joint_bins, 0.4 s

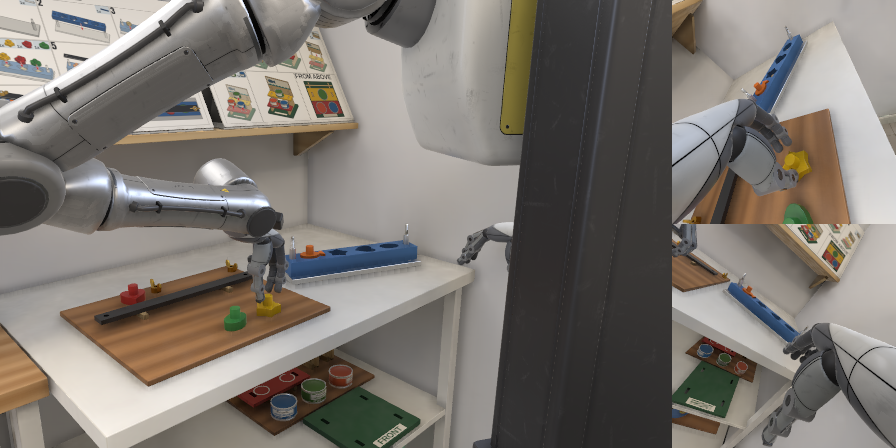R joints -34 13 -29 133 -4 -41 1, 357 -159 62, 31 12 -94, 88 33 34, 104, tips 9 -10 133, 25 112 135, 7 113 135, -11 113 131. L joints -1 63 -48 130 17 -44 33, 405 265 55, 0 0 -100, -82 57 0, 34, tips 14 -26 134, 26 -76 135, 7 -76 136, -11 -44 71. Torso joints 902. Base. Camera -485 400 415, 93 -27 -25, -28 -96 2

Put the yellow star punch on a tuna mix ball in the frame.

128 128 128 128 128 128 128 255 128 128 128 128 128 128 128 128 128 128 128 128 127 126 127 124 126 130 127 84 128 128 128 128 128 128 128 128 128 128 128 128 128 128 128 128
